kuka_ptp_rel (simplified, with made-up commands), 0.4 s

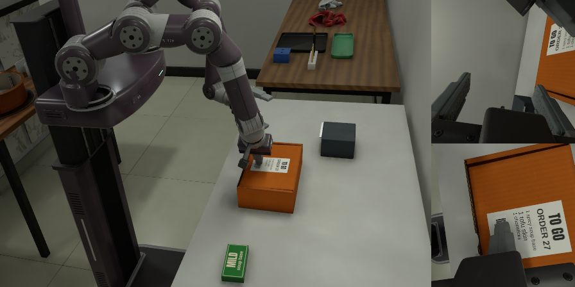R joints -14 67 17 82 -101 -27 30, 460 19 895, 2 47 -88, 100 -2 1, 0. L joints 14 41 85 61 -41 -88 -91, 463 140 996, 88 -45 -12, -14 0 -99, 94. Torso joints 876. Base. Camera 661 -1075 1666, -25 81 -53, 97 25 -8

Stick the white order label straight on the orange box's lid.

R: PTP_REL {A1 0.11, A2 -1.58, A3 -0.01, A4 1.40, A5 -0.38, A6 -0.06, A7 0.31}
L: PTP_REL {A1 0.15, A2 -0.28, A3 0.15, A4 0.23, A5 -0.14, A6 -0.10, A7 -0.11}
